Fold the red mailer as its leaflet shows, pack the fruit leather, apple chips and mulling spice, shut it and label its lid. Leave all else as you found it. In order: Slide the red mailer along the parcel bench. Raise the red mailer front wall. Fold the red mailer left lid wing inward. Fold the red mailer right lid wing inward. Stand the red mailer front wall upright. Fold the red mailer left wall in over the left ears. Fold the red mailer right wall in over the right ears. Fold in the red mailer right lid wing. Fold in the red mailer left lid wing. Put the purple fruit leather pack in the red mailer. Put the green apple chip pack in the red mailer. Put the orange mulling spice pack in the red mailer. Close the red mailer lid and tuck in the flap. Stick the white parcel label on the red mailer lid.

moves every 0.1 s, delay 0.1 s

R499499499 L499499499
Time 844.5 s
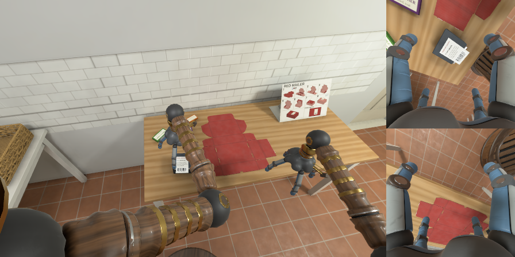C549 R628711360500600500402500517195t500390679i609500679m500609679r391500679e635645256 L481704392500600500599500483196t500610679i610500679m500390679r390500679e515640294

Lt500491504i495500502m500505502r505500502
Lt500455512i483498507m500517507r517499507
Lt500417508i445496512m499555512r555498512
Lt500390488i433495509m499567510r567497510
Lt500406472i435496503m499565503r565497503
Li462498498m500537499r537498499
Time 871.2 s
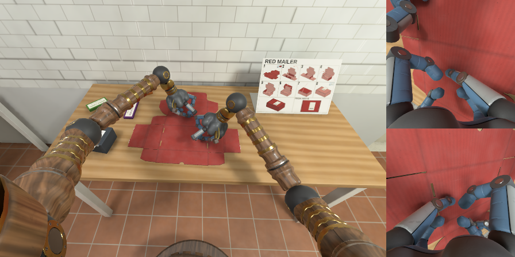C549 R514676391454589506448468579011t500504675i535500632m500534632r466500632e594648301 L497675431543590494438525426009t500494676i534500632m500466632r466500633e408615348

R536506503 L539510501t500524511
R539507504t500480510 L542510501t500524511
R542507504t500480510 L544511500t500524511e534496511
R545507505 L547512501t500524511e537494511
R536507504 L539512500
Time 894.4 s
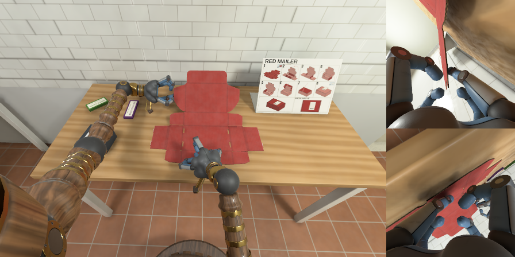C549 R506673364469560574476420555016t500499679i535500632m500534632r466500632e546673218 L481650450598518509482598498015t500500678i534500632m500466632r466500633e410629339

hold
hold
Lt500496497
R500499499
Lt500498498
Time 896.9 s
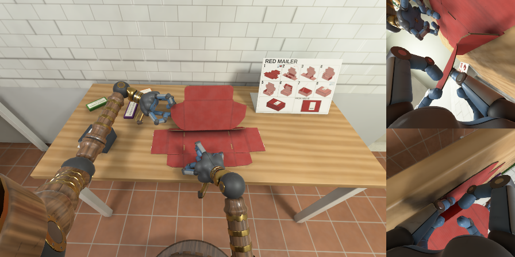C549 R508676360465561571473421554011t500504677i535500632m500534632r466500632e547673215 L481649405590532470469595507013t500498678i534500632m506466627r466500633e401639325

Rt500485507 L518518494508515495500t500503501m492501506
Rt500484507 L524519504512519485500t500507503m491501507
L524519508512516490500t500507504m491501506
L517515510510510502500t500505503m492501504
Rt500483509 L509514509504502513500
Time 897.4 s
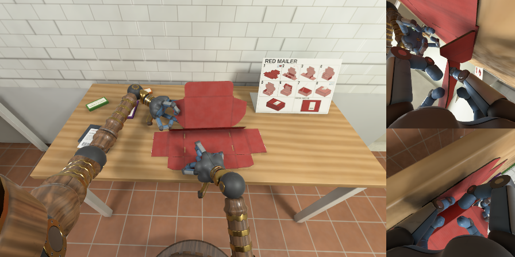C549 R508676360465561571473421555011t500503676i535500632m500534632r466500632e547673215 L489658405584528454485594531015t500501679i534500632m498466634r466500633e410634335

Rt500482509 L505514507498496520500m496500502e496487508
Rt500484508 L508513501501501521500
Rt500482508 L517512494508513521500m498502501
L520511490512519519500t500502501m498504500
L516509489512519517500m499503499
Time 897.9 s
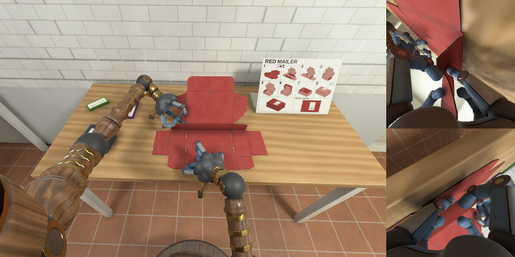C549 R509676361465561572473420554013t500502678i535500632m500534632r466500632e547673215 L492664408567555451462583540016t500499678i535499631m496464636r466500633e413625343

Rt500481508 L510507491507512512500m499501500
L506505494503506506500t500507504m500501499r500500499
Rt500480509
Rt500482508 Lt500508505m499500499
Lt500509505m499500498
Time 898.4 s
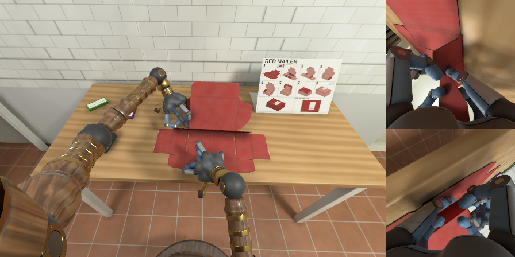C549 R508675361465561571473421554014t500501678i535500632m500534632r466500632e547673215 L494666405550570448459571557011t500497677i535500632m499466634r466500632e415621347

Rt500481509 L514505485504509507500t500510505e503488508
Rt500482508 L528508468509521513500t500513506m498500498e505474516
Rt500482508 L527513464510523515500t500509504r500500499e509475517
Rt500481509 L514518472508518515500t500510505r503501497e511485511
L505524479504511514500r504503496
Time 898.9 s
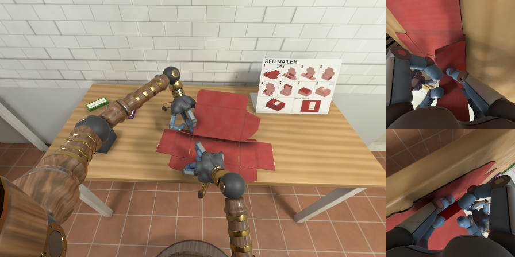C549 R508676360465561571473421554014t500501678i535500632m500534632r466500632e547673215 L501667398534579448465562571012t500498678i535500632m503467631r461499635e415613351

L503530483502506515500r507504495
L502529486t500513507m494499502r509506494
Rt500480509 Lt500515508r510507493
R501500500 L501500500500500500500t500517509i499503502m493499503r511508492
L501500500t500519510r512509491
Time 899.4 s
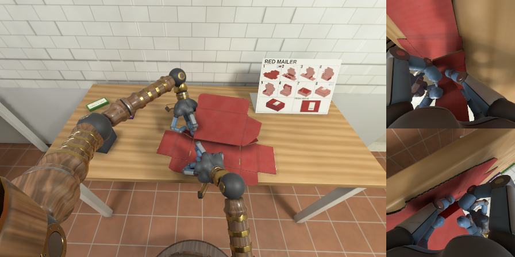C549 R508676360465560571473420554014t500501678i535500632m500534632r466500632e546673215 L501670395525581448469558575009t500494675i535498631m504466630r456494637e417612353

Rt500479508 Lt500518508m492500502r510507491
Rt500481507 Lt500517508m493501501r510506490
Rt500484507 Lt500517508i500499499
Rt500483507 Lt500517508r511505489
Rt500483507 Lm493500500r511504488
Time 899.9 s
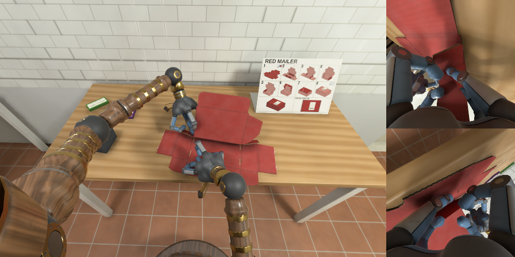C549 R508674360465560572473420554019t500496680i535500632m500534632r466500632e547673215 L501667395532579447472561574014t500499678i534501633m501466633r462500635e415614350

Rt500486506 Lt500518508r512504488
Rt500485506 L502507497m493500499r512504487
Rt500486506 L500507498498500506500
L497507499495499503500t500519508r512503486
L495508499494498501500t500519508r510502486
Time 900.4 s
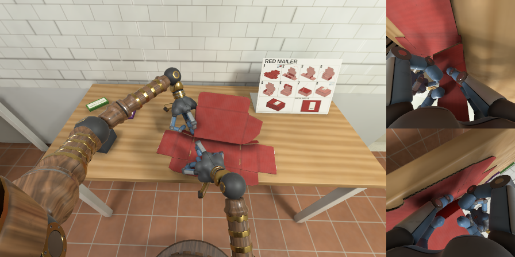C549 R508674360465560572473420554018t500496680i535500632m500534632r466500632e546673214 L501667396535577447473563573014t500499678i534500632m499465633r465502634e414615350

L494507499495497500500m496501498r507501488
Rt500486506 L494506499495497499500m497501498r506501491
Rt500487506 L492505499495496497500m501500499r504499495e498503497
L492505500495495495500m502500500r502499497
L491505500495494494500t500516507m503500500r499498500
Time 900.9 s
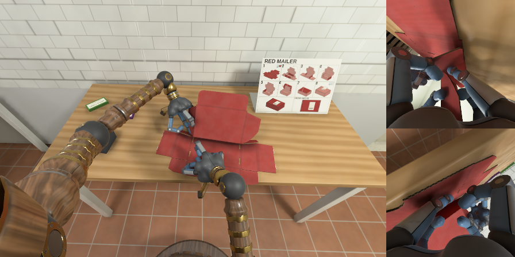C549 R508675360465560572473420554018t500497680i535500632m500534632r466500632e546673214 L499668396546567442474573564017t500502679i534500632m494466631r475504621e413618348

Rt500489505 L492505500496494493500t500514506m502500500r496497506
Rt500490505 L493505500496494493500r494497510
L493504500496493492500t500512505m501500500r494498510
Rt500490504 L493503499497493492500t500512505m502501500r493499507
Rt500490504 L495503499499495496500
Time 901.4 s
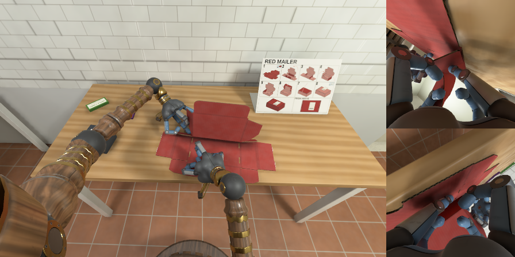C549 R508675360465560572473420554017t500498680i535500632m500534632r466500632e546673214 L495668397562554443479581554021t500506681i534500632m497466632r471501628e409625342

Rt500489505 Lt500511504m502500500
Rt500491505 Lt500509504
Lt500508503
Rt500489505 Lt500506503
L500503499496499503500t500505503
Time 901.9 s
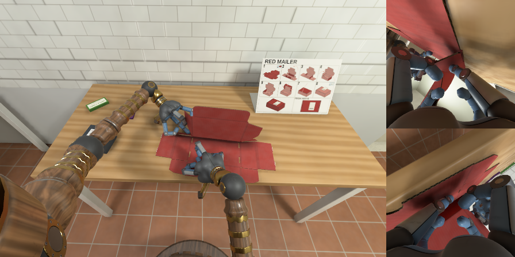C549 R508675360465560572473420554017t500498680i535500632m500534632r466500632e546673214 L494668397567551446480583553022t500508682i534500632m500466632r466500632e408628339

L499503499489496506500t500504502
L498504499483494509500t500502501
L499504499480494511500t500501500e512490512
L500503499481494513500t500499500e511489512
L500503498483493516500
